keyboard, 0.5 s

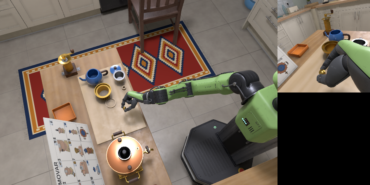R -89 1115 471, -57 70 -43, -59 1 81, 4, tips 16 32 124, 16 57 126, 6 44 65, -10 43 57. Camera 1249, -1 89 45, 100 1 0

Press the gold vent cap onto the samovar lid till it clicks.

> d12 r65 s86 q12 x4
